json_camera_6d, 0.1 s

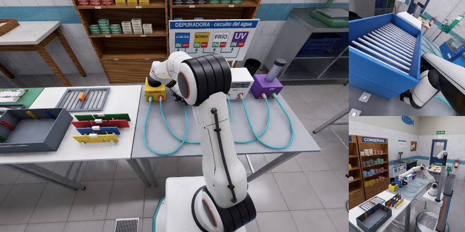R 64 -97 907, 1 52 85, 100 4 -4, 4, tips 24 48 155, 26 82 157, 9 64 89, -14 61 80, -31 60 72. Base. Head -2 52. Camera 688, 0 -62 -79
{"arm": {"position": [0.064, -0.097, 0.907], "rotation": [0.055, -0.850, 0.524, 0.998, 0.043, -0.035], "gripper": 0.004, "thumb": [0.024, 0.048, 0.155], "index": [0.026, 0.082, 0.157], "middle": [0.009, 0.064, 0.089], "ring": [-0.014, 0.061, 0.080], "little": [-0.031, 0.060, 0.072]}, "base": [0.000, 0.000, 0.000], "head": [-0.035, 0.907]}

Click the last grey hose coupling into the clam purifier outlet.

{"arm": {"position": [0.064, -0.102, 0.911], "rotation": [-0.006, -0.853, 0.522, 1.000, -0.006, 0.002], "gripper": 0.000, "thumb": [0.029, 0.072, 0.142], "index": [0.031, 0.059, 0.143], "middle": [0.009, 0.064, 0.091], "ring": [-0.014, 0.060, 0.079], "little": [-0.030, 0.059, 0.073]}, "base": [0.000, 0.000, 0.000], "head": [-0.033, 0.908]}
